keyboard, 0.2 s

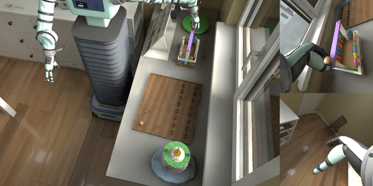R -502 1039 766, 0 100 0, -22 0 -98, 81, tips 13 -10 103, 18 89 104, 3 90 105. L 352 1200 1280, -1 100 0, -48 0 88, 21, tips 13 -23 104, 20 -56 105, 4 -56 105. Base. Camera 1405, -2 85 52, 100 3 0

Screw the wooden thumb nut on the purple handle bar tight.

L> a1 w1 e14 x15
